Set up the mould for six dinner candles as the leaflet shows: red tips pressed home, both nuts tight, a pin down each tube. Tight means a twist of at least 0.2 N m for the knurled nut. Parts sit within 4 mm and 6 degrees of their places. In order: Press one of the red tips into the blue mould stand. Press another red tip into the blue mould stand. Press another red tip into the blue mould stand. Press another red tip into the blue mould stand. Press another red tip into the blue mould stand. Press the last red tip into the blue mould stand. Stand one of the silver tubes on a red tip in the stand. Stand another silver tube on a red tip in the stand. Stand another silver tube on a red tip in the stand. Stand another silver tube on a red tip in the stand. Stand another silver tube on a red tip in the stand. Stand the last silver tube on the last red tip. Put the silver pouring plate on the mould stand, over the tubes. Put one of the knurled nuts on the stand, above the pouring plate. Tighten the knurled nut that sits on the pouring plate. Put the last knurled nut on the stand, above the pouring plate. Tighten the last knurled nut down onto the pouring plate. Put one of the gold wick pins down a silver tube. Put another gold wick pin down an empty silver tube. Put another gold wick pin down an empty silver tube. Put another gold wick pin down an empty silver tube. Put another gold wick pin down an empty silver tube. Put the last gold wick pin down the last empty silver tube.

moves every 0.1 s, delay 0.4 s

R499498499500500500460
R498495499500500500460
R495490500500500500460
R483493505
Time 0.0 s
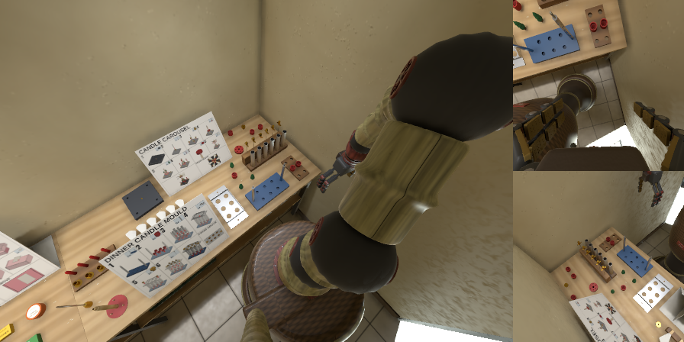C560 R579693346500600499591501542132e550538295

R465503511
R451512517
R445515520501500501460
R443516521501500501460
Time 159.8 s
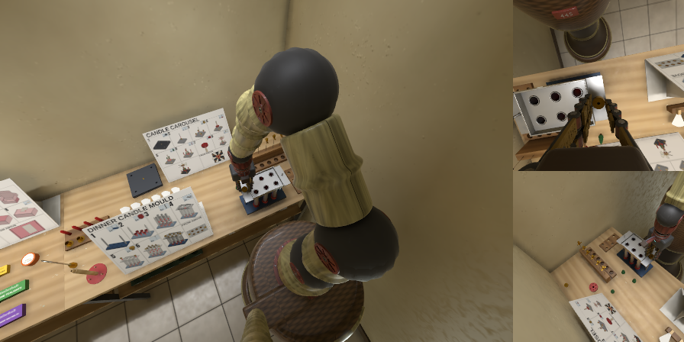C560 R485708349500600500404500471026e511547305

R503498500500541500500
R503498500500550500500
R504498500500551500500
R504498500500551501500
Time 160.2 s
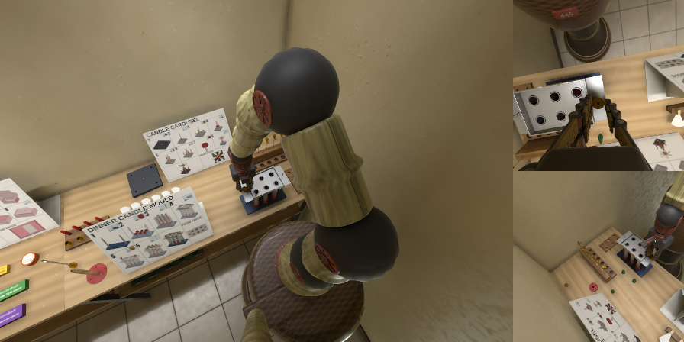C560 R485708349500600500402500482025e511547306

R504498499500551501500
R504498499500551500500
R504498499499551500500
R504498499499551500500
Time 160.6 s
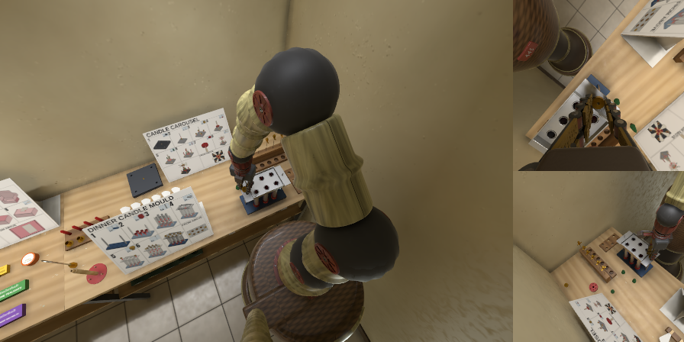C560 R486708349500600500410500543025e512547305

R503498498499551500500
R503498498499551499500
R503498498499551500500
R503498498499551500500
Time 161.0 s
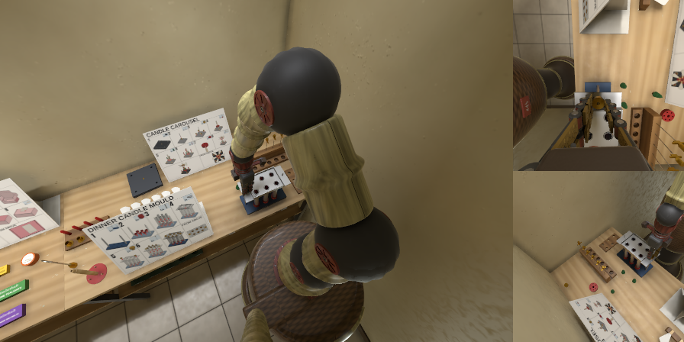C560 R486708349499600500471500596024e512547305

R502498498499551500500
R502498498499551500500
R502498498499551500500
R502498498499552501500
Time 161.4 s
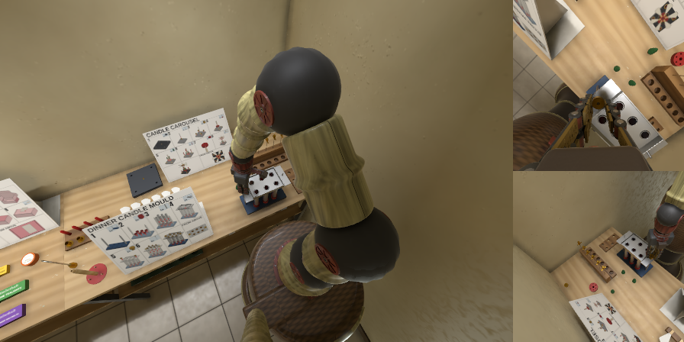C560 R486708348499600501542500591024e512547305

R502498498500550501500
R501498498500538500500
R501498499500498500500
hold
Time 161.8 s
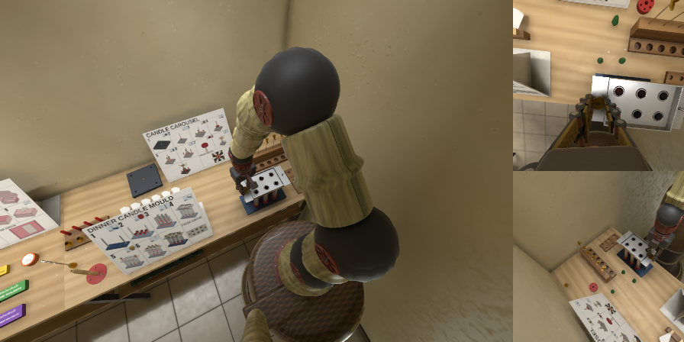C560 R486708348500600500592500539024e512547305

hold
hold
hold
R501499500500512501500
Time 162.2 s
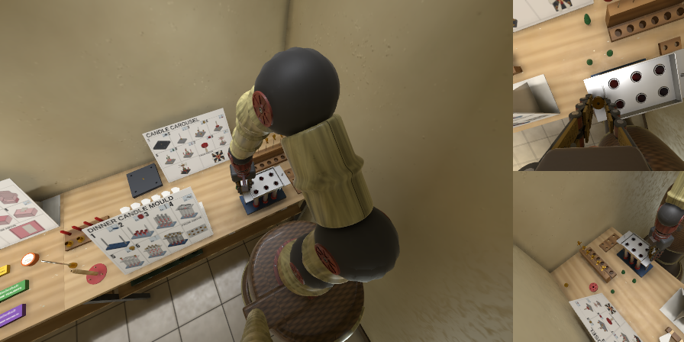C560 R485708348500600501597500523024e511547305

R501499500500523501500
R502499500500525500500
R502499500500520500500
R502499500500512500500
hold
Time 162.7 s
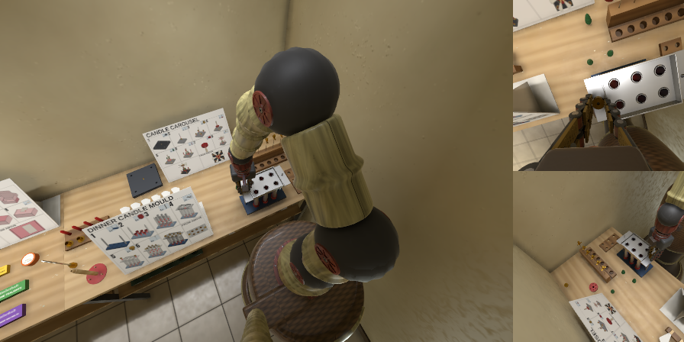C560 R485708348500600501599500513024e511547305

hold
R502499500500500500500
hold
hold
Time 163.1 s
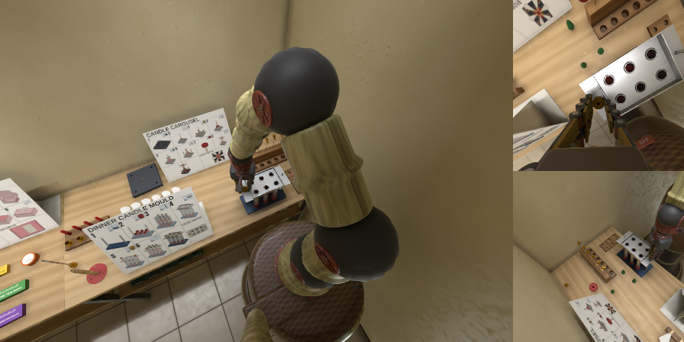C560 R485708348500600501600500491024e511547305

hold
R502499500500500500515
R502499500500500500510
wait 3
R501498499
R501497499500500500507
R501492499500501500500
R502484501
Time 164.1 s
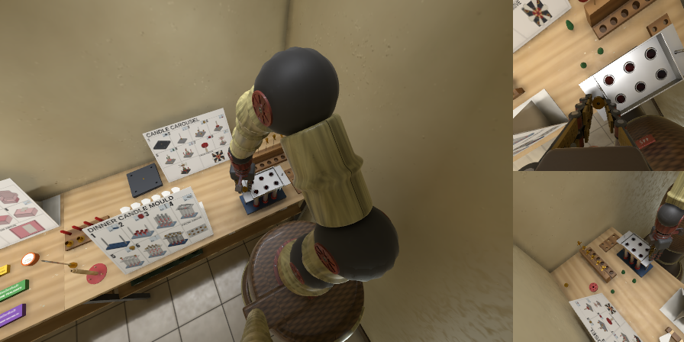C560 R485708348500600501600500490027e511547305

R504480516501499501500
R506480534501498501500
R507484552501497500500
R507488561501496499500
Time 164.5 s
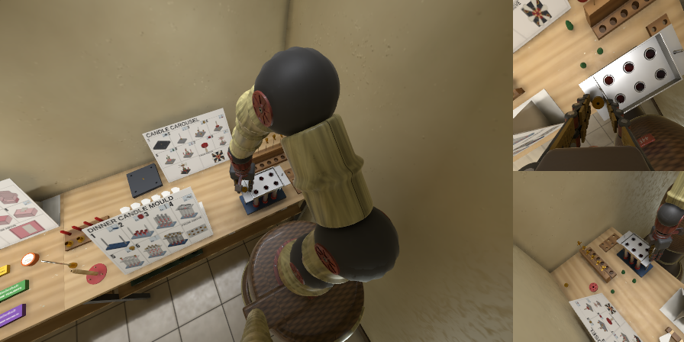C560 R485707348500600500599500490034e511546304

R508491565502495500500
R508491565503495500500
R509493563503495500500
R508497563503495500500
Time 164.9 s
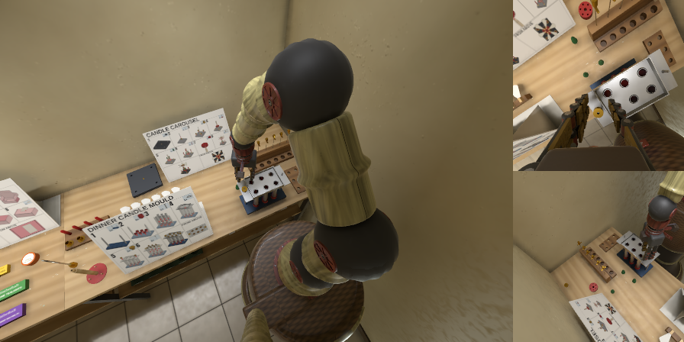C560 R486700362499600502600501492041e514545307

R508503564503495500500
R507508564503495500500
R507514563503495500500
R507518562504495500500
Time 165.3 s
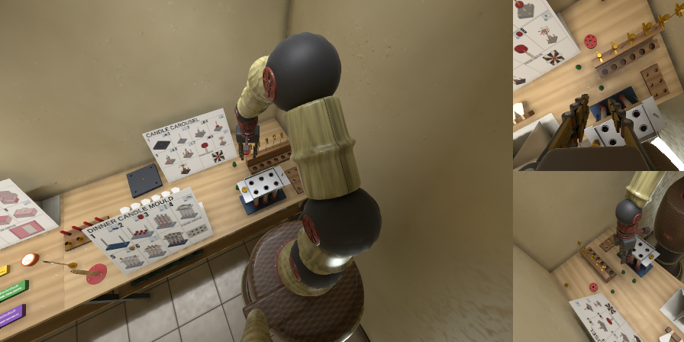C560 R490697388499600503600501499041e515550319

R507522560504494500500
R507526558504494500500
R506530556504495500500
R506533554504495500500
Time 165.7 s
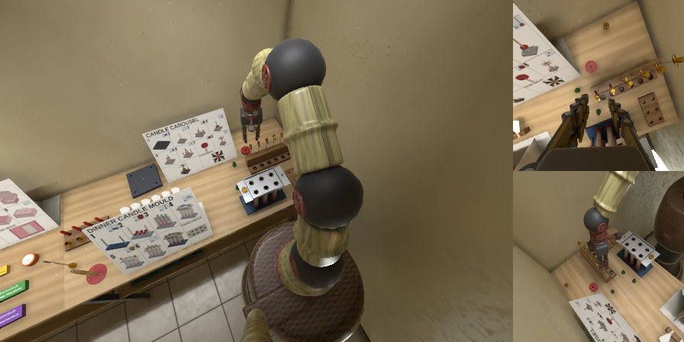C560 R493702418498600506600502508041e515565340

R505534553504495500500
R505534553504495500500
R505533550504495500500
R504532546503495500500
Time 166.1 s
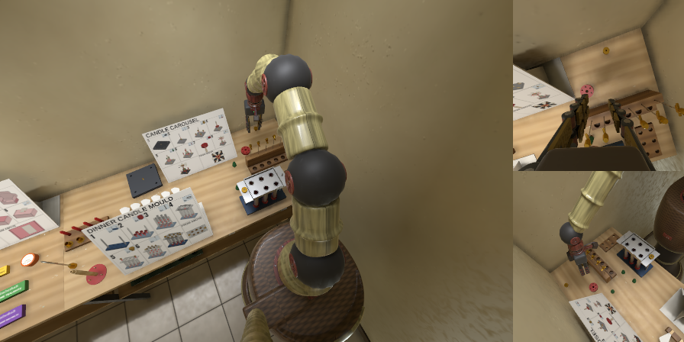C560 R496712440497600508599501515041e516579352

R503535537503496500500
R502542524
R500542512
R499531503
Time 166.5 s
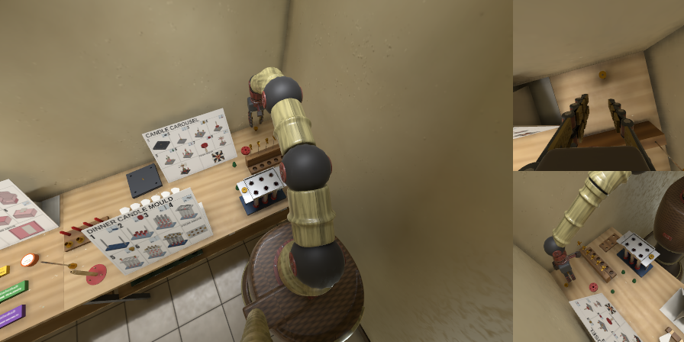C560 R498726462497599511598501522041e517603365

R498517499
hold
R499500498
hold
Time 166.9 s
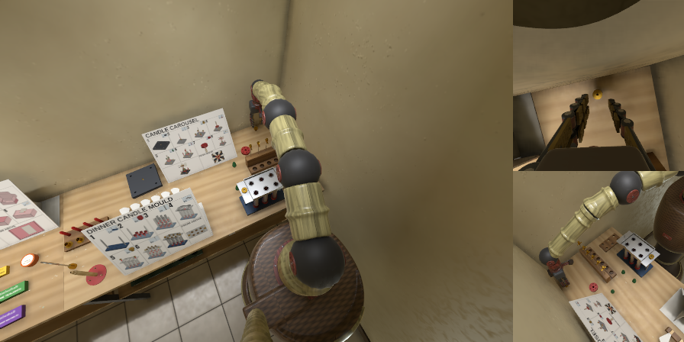C560 R500743474496599511597501525041e517628372

hold
hold
R499497497
R498497496
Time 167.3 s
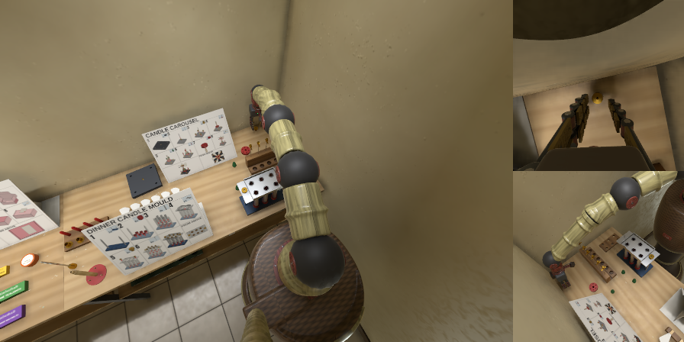C560 R499748475496599513597500525041e517632373

R497497496
R498497497
hold
hold
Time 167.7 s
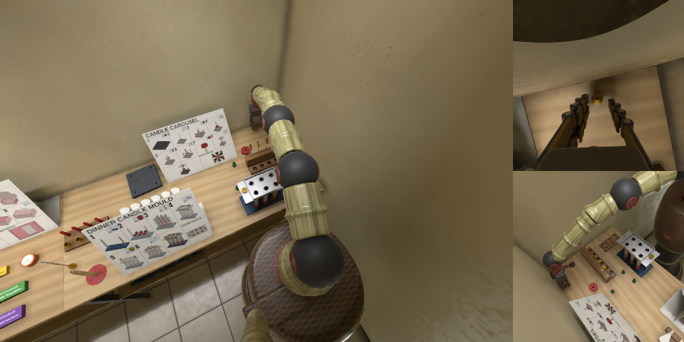C560 R499748475496599513597500525041e517631372

hold
R500503500
R500507501501500500494
R500511500
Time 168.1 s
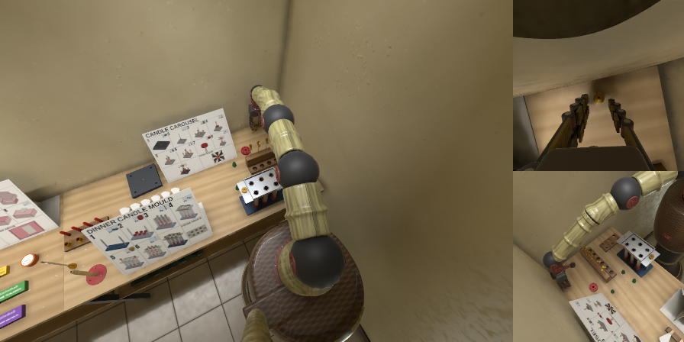C560 R499748475496599513597500525041e517631372

R500510500500500500476
R500506498
R500502497
hold
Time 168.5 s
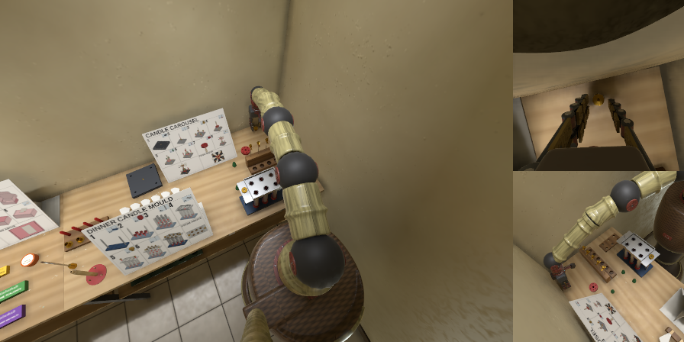C560 R499751475496599513597500525041e517634373

hold
hold
hold
R500497497501500500490
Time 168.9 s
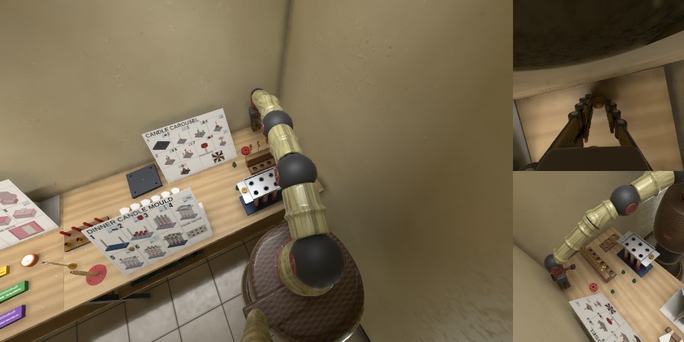C560 R499754476496599513597500525025e517638373

hold
hold
hold
hold
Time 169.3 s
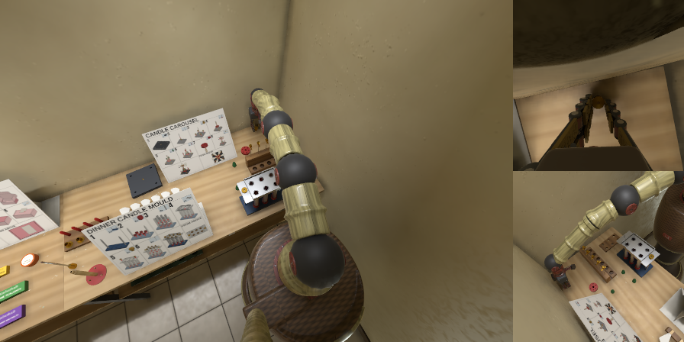C560 R499754476496599513597500525024e517638373

hold
hold
hold
hold
hold
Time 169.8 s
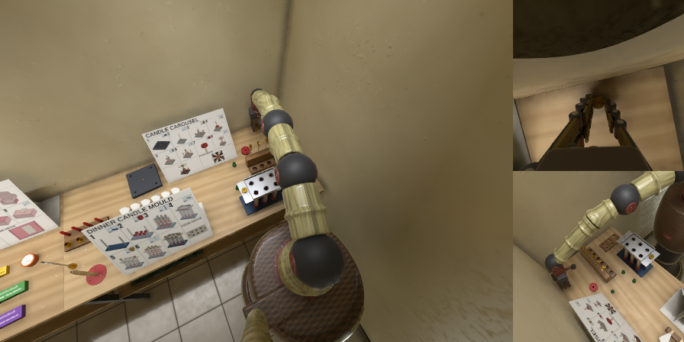C560 R499754476496599514597500525024e517637373

R500489498
R500479498
R500462498
R501450496
R502439491
R504439483499497500500
R507447474499485500500
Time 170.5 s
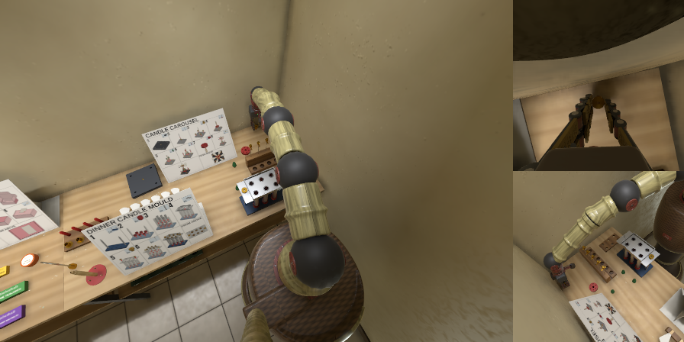C560 R499749476496599514597500525024e517634372

R509458465498472500500
R512466456499464499500
R514468449499461499500
R516469444499460500500
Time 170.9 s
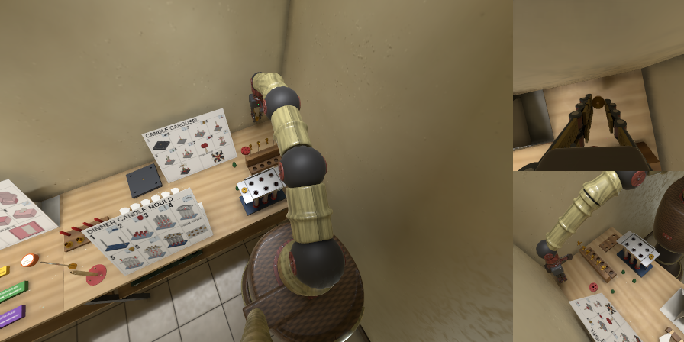C560 R500725471496599515596500529024e518611369

R516469442498460500500
R516472441498459499500
R516475441499459499500
R516480440499459499500
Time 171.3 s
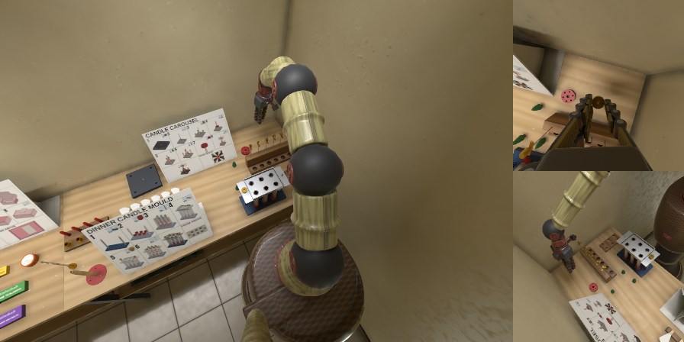C560 R505711453490599511569499573024e523587359

R517483438499459499500
R518486437498459499500
R518489437498460499500
R518494437499460499500
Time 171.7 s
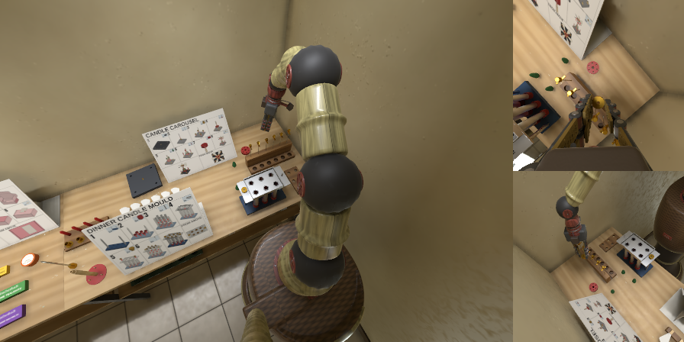C560 R512701429486599504517499599024e528569345

R518497436499460500500
R518499436499460500500
R517500437499461499500
R515502444499465499500
